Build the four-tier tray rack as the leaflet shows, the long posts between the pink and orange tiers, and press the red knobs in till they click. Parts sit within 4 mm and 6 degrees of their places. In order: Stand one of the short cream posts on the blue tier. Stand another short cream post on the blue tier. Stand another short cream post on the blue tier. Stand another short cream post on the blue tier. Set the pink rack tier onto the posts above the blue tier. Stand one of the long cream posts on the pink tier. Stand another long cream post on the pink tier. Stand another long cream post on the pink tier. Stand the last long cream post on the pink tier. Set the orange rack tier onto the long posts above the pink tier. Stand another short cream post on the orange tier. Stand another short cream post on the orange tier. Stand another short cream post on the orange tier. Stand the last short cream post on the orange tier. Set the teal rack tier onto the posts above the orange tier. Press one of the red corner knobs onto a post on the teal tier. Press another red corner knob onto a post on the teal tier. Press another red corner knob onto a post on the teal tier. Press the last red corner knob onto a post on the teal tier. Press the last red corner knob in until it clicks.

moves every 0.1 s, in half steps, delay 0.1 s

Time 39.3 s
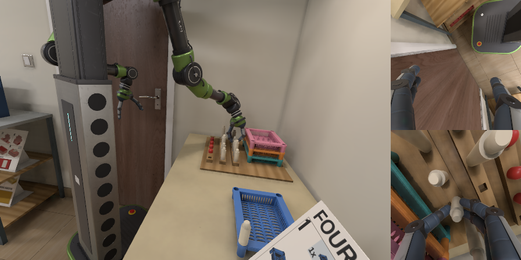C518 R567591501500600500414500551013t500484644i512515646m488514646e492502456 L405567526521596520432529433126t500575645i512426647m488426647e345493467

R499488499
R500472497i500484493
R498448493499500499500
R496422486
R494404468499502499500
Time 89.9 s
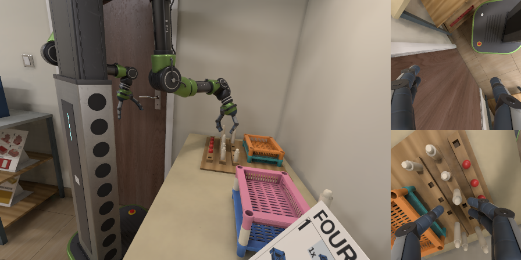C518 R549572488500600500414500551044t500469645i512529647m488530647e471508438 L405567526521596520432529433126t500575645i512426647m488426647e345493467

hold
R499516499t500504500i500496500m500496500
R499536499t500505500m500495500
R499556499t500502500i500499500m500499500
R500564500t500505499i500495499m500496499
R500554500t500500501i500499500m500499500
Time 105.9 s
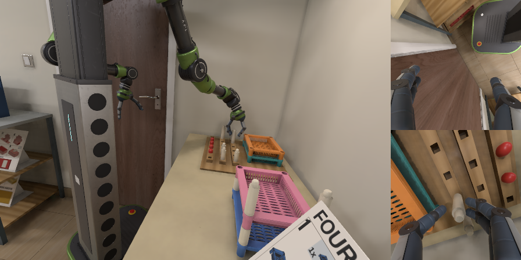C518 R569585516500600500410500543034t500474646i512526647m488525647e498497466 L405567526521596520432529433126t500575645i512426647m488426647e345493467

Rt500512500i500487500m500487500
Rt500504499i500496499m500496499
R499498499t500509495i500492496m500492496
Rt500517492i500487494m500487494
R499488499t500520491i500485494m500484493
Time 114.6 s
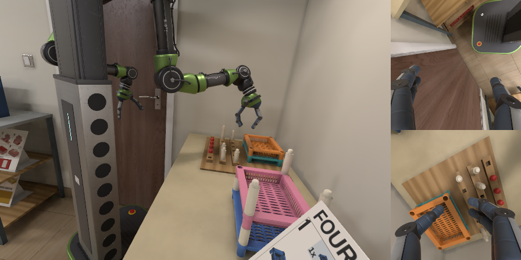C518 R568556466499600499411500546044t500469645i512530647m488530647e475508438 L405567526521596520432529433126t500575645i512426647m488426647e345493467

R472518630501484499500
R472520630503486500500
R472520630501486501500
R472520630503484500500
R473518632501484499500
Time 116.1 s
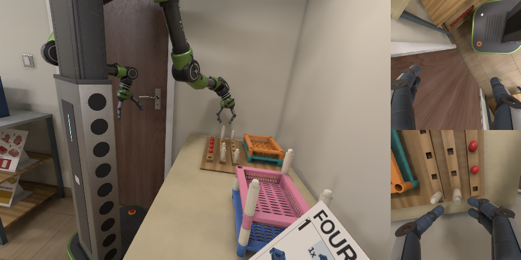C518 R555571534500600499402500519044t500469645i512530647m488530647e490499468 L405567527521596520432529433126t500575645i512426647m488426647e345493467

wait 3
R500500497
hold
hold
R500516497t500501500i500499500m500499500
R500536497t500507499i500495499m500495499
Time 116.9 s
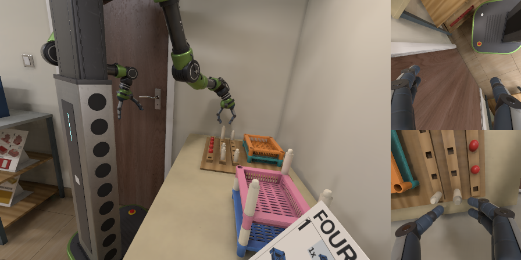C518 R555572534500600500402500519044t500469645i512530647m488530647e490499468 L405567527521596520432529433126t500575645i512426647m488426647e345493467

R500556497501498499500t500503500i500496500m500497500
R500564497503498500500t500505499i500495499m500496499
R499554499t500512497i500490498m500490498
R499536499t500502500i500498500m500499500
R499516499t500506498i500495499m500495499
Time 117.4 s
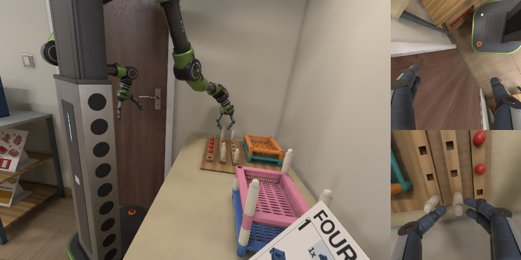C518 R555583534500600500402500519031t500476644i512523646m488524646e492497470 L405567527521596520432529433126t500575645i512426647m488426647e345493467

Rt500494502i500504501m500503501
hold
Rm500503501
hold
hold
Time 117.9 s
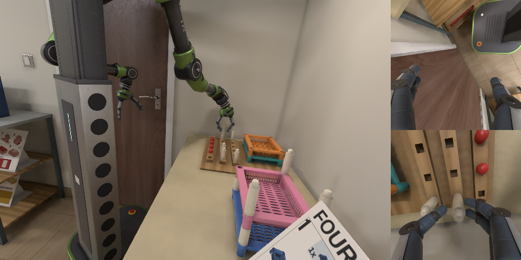C518 R555585534500600501402500519033t500474645i512524646m488524646e492497471 L405567526521596520432529433126t500575645i512426647m488426647e345493467

Rt500508500i500492500m500493500
Rt500512500i500489500m500489500
Rt500512500i500489500m500489500
Rt500502499i500498500m500499500
Rt500508497i500494498m500494498
Rt500516492i500489495m500488495
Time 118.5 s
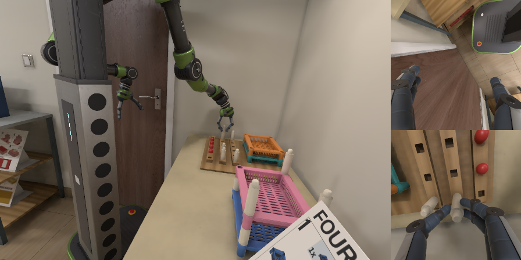C518 R555585534500600501402500519017t500483646i512516647m488517647e492497471 L405567527521596520432529433126t500575645i512426647m488426647e345493467

Rt500517493i500487495m500487495
Rt500512495i500490496m500489496
R499490499
R500472500499500499500
R499456483499506499500
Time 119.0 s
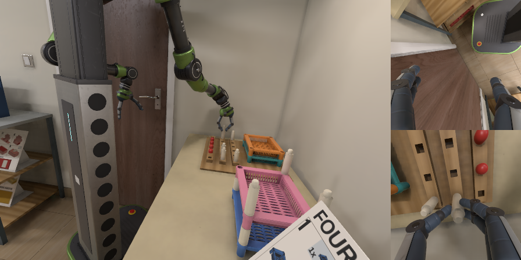C518 R555584534500600500402500519013t500486644i512515646m488516646e492497471 L405567527521596520432529433126t500575645i512426647m488426647e345493467

R500446452499514499500
R498448415500524500500
R498454388500530500500t500513495i500489496m500487495
R497460371500532500500t500515493i500487495m500486494
R497466366499532501500t500517492i500486494m500484493
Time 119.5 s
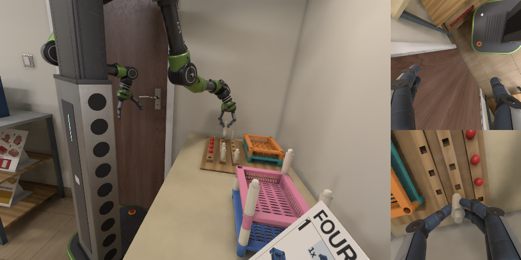C518 R555574520501600500405500532012t500486644i512515646m488516646e487502460 L405567527521596520432529433126t500575645i512426647m488426647e345493467

R497466363499532501500
R495468364499534501500
R495468364499534499500t500516493
R494468366499534499500
R493468364499532499500
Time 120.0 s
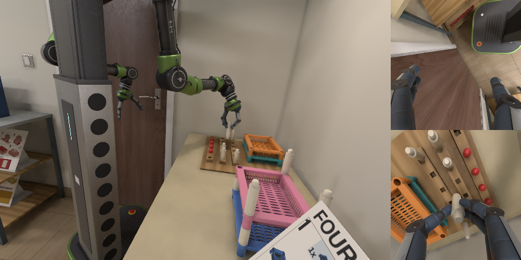C518 R555566488500600500418500557012t500486644i512514646m488516646e475508441 L405567526521596520432529433126t500575645i512426647m488426647e345493467

R493468364499532501500
R493468364499534501500
R491468366499534501500
R490470365497534500500
R490470365497532500500
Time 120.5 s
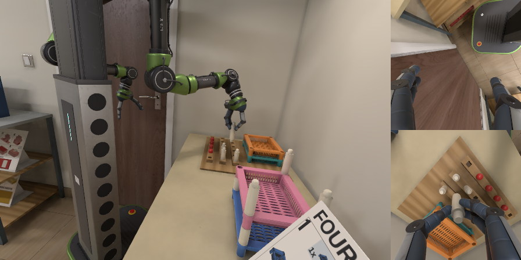C518 R553560462500600501432499574012t500486644i512514646m488516646e467508434 L405567526521596520432529433126t500575645i512426647m488426647e345493467

R490470365499532499500
R488470366499532499500
R488472366497534500500
R488474366497534500500
R490476365497534500500
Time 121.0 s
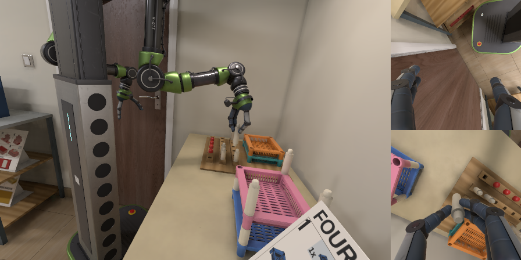C518 R551553432500600501452500588012t500486644i512514646m488516646e459508432 L405567526521596520432529433126t500575645i512426647m488426647e345493467

R488478363497532500500
R488478363497532500500
R485478363497532500500
R486488375499530501500
R489506396500526500500
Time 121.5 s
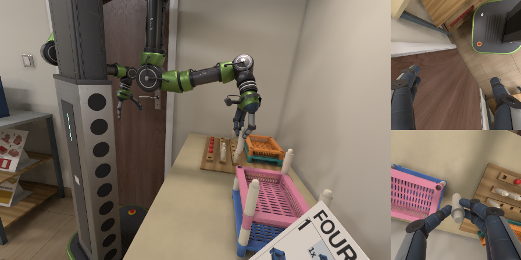C518 R548548401500600500477500597012t500486644i512514646m488516646e461508435 L405567526521596520432529433126t500575645i512426647m488426647e345493467

R493520427497518500500
R496524459497510500500
R499518483
R498510496
hold
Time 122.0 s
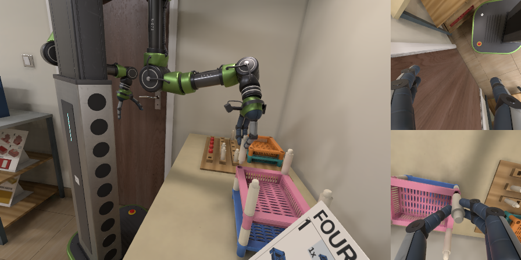C518 R547552391500600500485500599012t500486644i512514646m488516646e463508435 L405567526521596521432529433126t500575645i512426647m488426647e345493467

hold
hold
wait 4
R500498503
hold
hold
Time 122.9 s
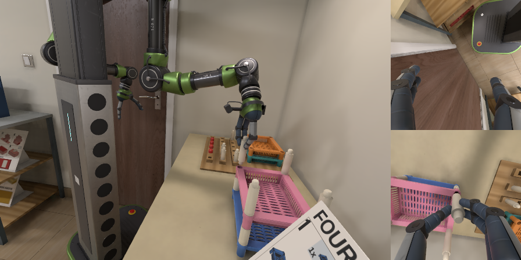C518 R547553391500600500485500599012t500486644i512514646m488516646e463508435 L405567526521596520432529433126t500575645i512426647m488426647e345493467

hold
R499504499501500499500
R497510497503500497500
R496516499505500497500
R496518499t500515494i500486494m500483493
R497522500503500497500
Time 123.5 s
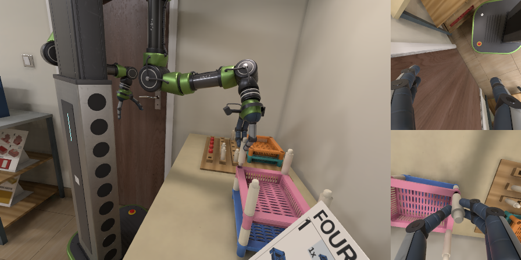C518 R547554391501600502485499599012t500486644i512514646m488516646e463508435 L405567526521596520432529433126t500575645i512426647m488426647e345493467

R499524499
R499526499
R499522499
R497514500
hold
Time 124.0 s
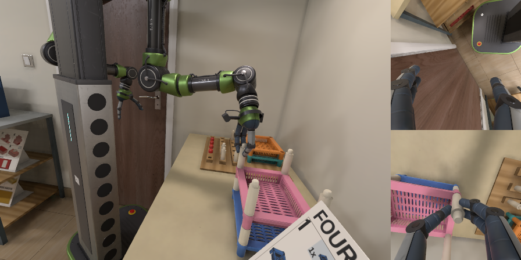C518 R547559391502600502485498599012t500486644i512514645m488515646e462508435 L405567526521596520432529433126t500575645i512426647m488426647e345493467

hold
hold
R500500500
hold
hold
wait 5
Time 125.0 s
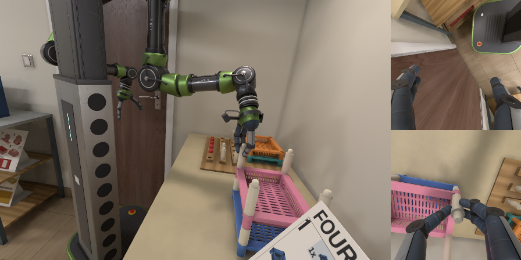C518 R547559391502600502485498599012t500485644i512514645m488515646e462508435 L405567526521596520432529433126t500575645i512426647m488426647e345493467

Rt500514494i500487495m500484493
Rt500507497i500494498m500492497
Rt500499500i500501500m500500501
Rt500499500i500502500m500502500
R500500500t500498500i500503500m500503500
Rt500497500i500503500m500504500
Rt500490500i500509500m500509500
Rt500487501i500513501m500512500
Rm500509500
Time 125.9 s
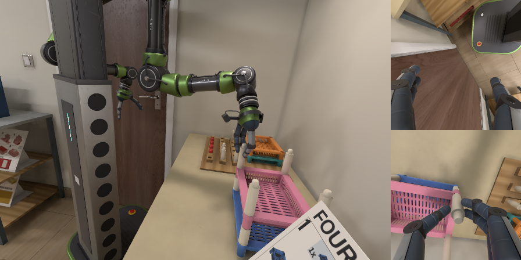C518 R547559391502600502485498599023t500480645i512519646m488521646e462508435 L405567526521596520432529433126t500575645i512426647m488426647e345493467

hold
Rt500497500
Ri500501500
hold
R497486500
R497468500
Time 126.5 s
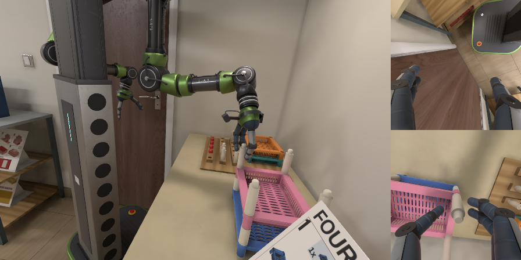C518 R547559391502600502485498599044t500469645i512530647m488530646e462508435 L405567526521596520432529433126t500575645i512426647m488426647e345493467

R503444505500502500500
R512426514
R530436538501504499500
R553462567501508499500
R569488588501510499500
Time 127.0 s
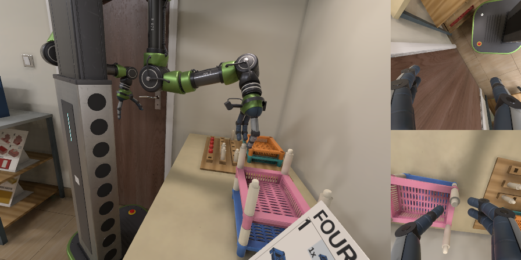C518 R549548393503600502486498599044t500469645i512530647m488530646e464508434 L405567526521596521432529433126t500575645i512426647m488426647e345493467

R575500599501512499500
R576504603503512497500
R575506605503512497500
R575508605503512497500
R574508604503512497500
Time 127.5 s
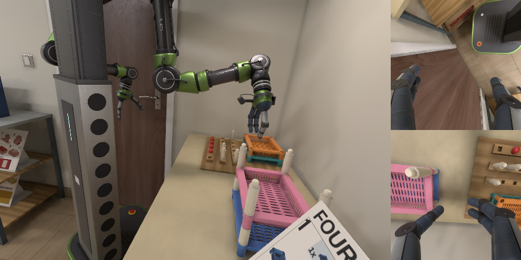C518 R565548414505600503495498600044t500469645i512530647m488530646e477508433 L405567526521596521432529433126t500575645i512426647m488426647e345493467

R574506604504512496500
R574506604504512496500
R572506605503512497500
R572506605503512497500
R574504604503512497500
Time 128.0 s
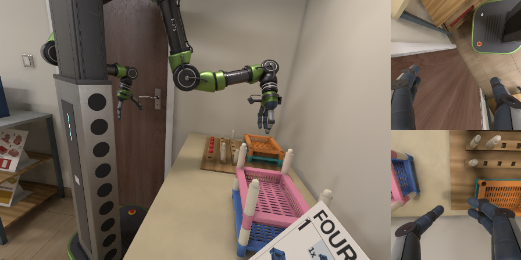C518 R581550436507600503504496600044t500469645i512530647m488530646e493504438 L405567526521596520432529433126t500575645i512426647m488426647e345493467

R572504602503512497500
R564512590501510496500
R549524571501508496500
R529530545
R514526520
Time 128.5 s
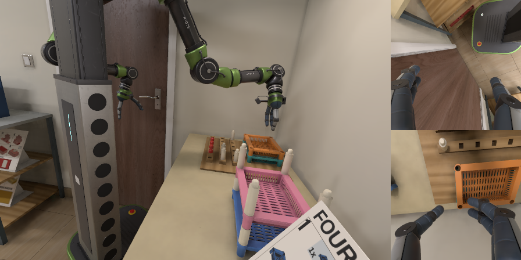C518 R597553458510599503513496599044t500469645i512530647m488530646e512495448 L405567526521596520432529433126t500575645i512426647m488426647e345493467

R503516505
hold
hold
hold
R497500500
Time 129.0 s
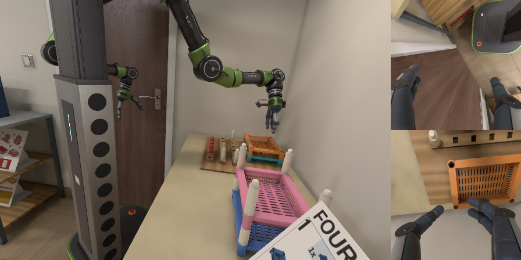C518 R598556460510599504513495599044t500469645i512530647m488530646e513495449 L405567526521596520432529433126t500575645i512426647m488426647e345493467

hold
R497504500 L497504500
R497516500e500518500 L499518499e500518500
R499534499e500536500 L499536499e500536500
R499552499e500550500 L499554499e500550500
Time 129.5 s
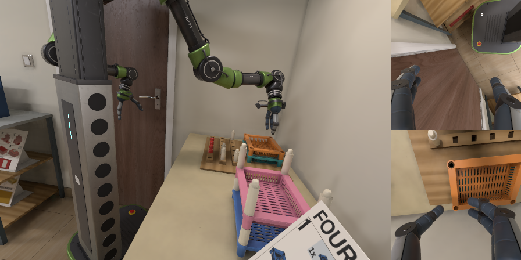C518 R598559460510599504513495599044t500469645i512530647m488530646e513495449 L405569526521596520432529433126t500575645i512426647m488426647e345493467

R499558499e501552499 L497560500e501554501
R497558500e500552500 L497560500e501552501
R497552500e500552500 L497554500e500552500
R497546500e500552500 L499548499e500552500
R497534497e499552499 L499536499e499550499
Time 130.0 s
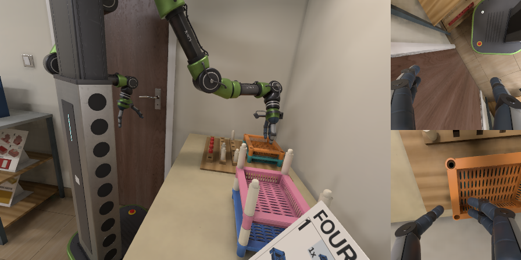C518 R598571460510599504513495599044t500469645i512530647m488530646e513506449 L405581526521596520432529433126t500575645i512426647m488426647e345504468

R499518499 L499520499
hold
R497500500
L496502499
hold
hold
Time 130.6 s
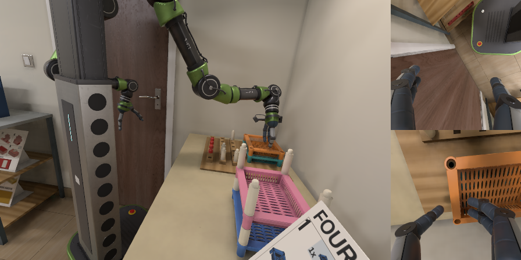C518 R598574460510599504513495599044t500469645i512530647m488530646e513513449 L405585526521596520432529433126t500575645i512426647m488426647e345511467

hold
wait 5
R499512499496500502500t500502500i500498500m500499500
R497528500490500502500t500508498i500494499m500494499
R499542501485500502500t500503500i500498500m500498500
R499546501482500500500t500509498i500492499m500492499
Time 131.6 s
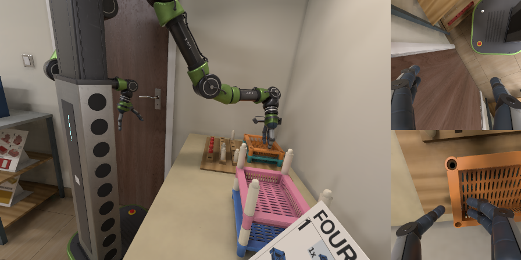C518 R598579460509600499513500599036t500474644i512526646m488526646e515512450 L405585526521596520432529433126t500575645i512426647m488426647e345511467

R499540501484500499500t500498501i500501500m500501500
R497528500490500499500m500501501
R499512499494500500500m500503501
hold
hold
